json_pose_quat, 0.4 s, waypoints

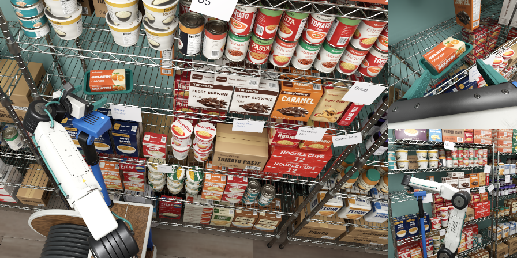R 124 373 1467, 38 83 -41, 91 -42 0, 100. Camera 496 -381 2378, 0 59 -81, 99 9 7
{"arm": {"position": [0.124, 0.373, 1.467], "rotation": [0.292, -0.707, -0.452, -0.459], "gripper": 0.100}}

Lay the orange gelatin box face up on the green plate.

{"arm": {"position": [0.113, 0.352, 1.466], "rotation": [0.322, -0.675, -0.500, -0.435]}}
